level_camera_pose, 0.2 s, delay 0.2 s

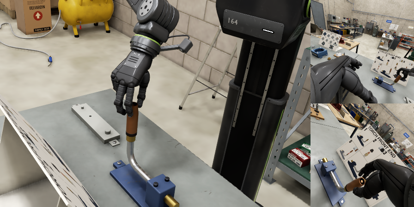R -14 376 637, 1 100 0, -52 0 -86, 31, tips 13 16 104, 20 59 105, 4 60 105, -9 35 48, -19 34 44. L 400 169 629, -75 63 18, 19 -6 98, 81, tips 13 10 103, 18 -89 104, 3 -89 105, -11 -90 102, -24 -88 86. Base. Camera 570, 4 49 87, 100 -9 0
R496594409501600500448500414031t500500500i500500500m500500500r500500500l500500500 L600542407425563518519494598081t500500500i500500500m500500500r500500500l500500500 B500500500

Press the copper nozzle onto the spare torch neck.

R497579417491598485448483416055t499489500i500514500m501513500r500501506l501499504
